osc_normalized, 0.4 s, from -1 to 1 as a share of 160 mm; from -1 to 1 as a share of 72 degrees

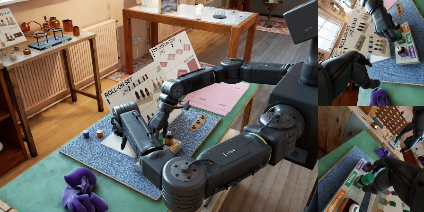R 493 161 975, 0 -2 -100, 1 100 -2, 38, tips 12 14 104, 20 64 105, 5 64 105, -9 35 54, -18 33 49. L 528 329 1051, 17 14 -98, -64 77 0, 27, tips 12 -12 104, 12 -67 105, 5 -37 62, -8 -34 55, -18 -33 50. Base. Camera -43 885 1678, 51 -68 -52, -80 -60 0

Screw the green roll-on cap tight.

[-0.001, 0.003, 0.000, 0.002, 0.000, 0.346, 0.30, 0.004, 0.033, 0.000, 0.000, -0.025, 0.000, 0.006, -0.025, 0.000, 0.000, -0.009, 0.007, 0.000, 0.000, 0.000, 0.000, 0.003, -0.001, 0.000, 0.000, 0.000, 0.33, 0.000, 0.000, 0.000, 0.000, 0.000, 0.000, 0.000, 0.000, 0.000, 0.000, 0.000, 0.000, 0.000, 0.000, 0.000, 0.000, 0.000, 0.000]
